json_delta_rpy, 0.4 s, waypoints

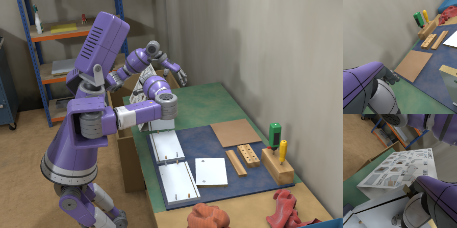R 352 279 1037, 29 -3 -96, -1 100 -3, 9, tips 16 34 124, 20 58 125, 3 57 124, -12 56 121. L 471 378 1104, 0 0 -100, -90 43 0, 96, tips 15 12 123, 21 -104 125, 4 -106 125, -13 -107 122. Base. Camera 130 -1523 1999, 14 86 -49, 98 -20 -6

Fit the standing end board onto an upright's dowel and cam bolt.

{"right": {"position": {"x": -1.4, "y": -3.0, "z": 0.7}, "rotation": {"roll": -0.3, "pitch": -0.6, "yaw": 4.3}, "grip": 0.00, "thumb": {"thumb_x": 4.2, "thumb_y": 46.9, "thumb_z": -29.0}, "index": {"index_x": -1.1, "index_y": -30.1, "index_z": -16.1}, "middle": {"middle_x": 1.7, "middle_y": -14.3, "middle_z": -7.8}, "ring": {"ring_x": 0.4, "ring_y": -4.2, "ring_z": -1.8}}, "left": {"position": {"x": -0.3, "y": -0.1, "z": -0.1}, "thumb": {"thumb_x": 0.6, "thumb_y": 0.2, "thumb_z": 0.3}, "index": {"index_x": 0.1, "index_y": -1.6, "index_z": -0.9}, "middle": {"middle_x": -0.1, "middle_y": 0.3, "middle_z": 0.2}, "ring": {"ring_x": 0.0, "ring_y": -0.1, "ring_z": 0.0}}, "base": {"forward": 0.0, "left": -0.1, "turn_left": 0.0}}
